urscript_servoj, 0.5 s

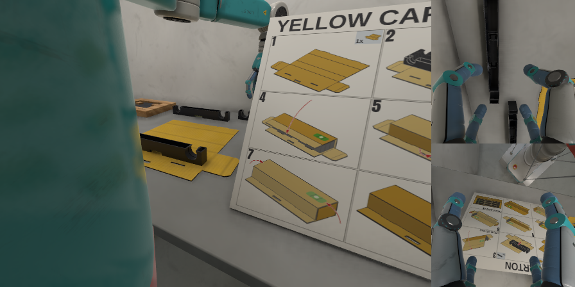R joints 117 34 -68 88 118 -101 -6, 383 -14 327, 0 0 -100, 0 100 0, 126, tips 0 -73 123, 72 0 123, 0 72 123, -72 0 123. L joints 79 66 -76 52 -82 88 -101, 563 510 103, -2 -1 -100, -22 -97 1, 79, tips 0 46 123, 46 0 123, 0 -46 123, -46 0 123. Torso joints 380. Base. Head 60 26. Camera 124 79 203, 45 78 -43, 86 -51 0
servoj([2.0493, 0.5904, -1.1875, 1.5275, 2.0535, -1.7593, -0.1118]) # right
rq_move(0) # right
set_thumb([0.000, -0.073, 0.123]) # right
set_index([0.072, 0.000, 0.123]) # right
set_middle([0.000, 0.072, 0.123]) # right
set_ring([-0.072, 0.000, 0.123]) # right
servoj([1.3803, 1.1490, -1.3210, 0.9035, -1.4278, 1.5317, -1.7596]) # left
rq_move(96) # left
set_thumb([0.000, 0.046, 0.123]) # left
set_index([0.046, 0.000, 0.123]) # left
set_middle([0.000, -0.046, 0.123]) # left
set_ring([-0.046, 0.000, 0.123]) # left
set_torso([0.380])
set_base([0.000, 0.000, 0.0000])
set_head([1.0410, 0.4488])

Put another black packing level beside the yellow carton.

servoj([2.0484, 0.5907, -1.1875, 1.5265, 2.0540, -1.7598, -0.1131]) # right
servoj([1.4176, 1.0192, -1.3298, 0.6761, -1.4494, 1.5460, -1.8520]) # left
rq_move(95) # left
set_index([0.047, 0.000, 0.123]) # left
set_base([0.000, 0.000, 0.0004])
